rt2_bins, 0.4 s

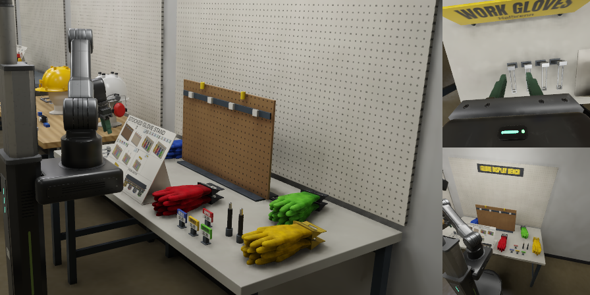R 383 591 145, 22 0 -98, 2 -100 1, 42. Base. Camera -513 -1746 718, 54 80 -25, 83 -55 4

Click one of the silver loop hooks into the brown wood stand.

0 130 133 92 129 125 129 157 128 128 128
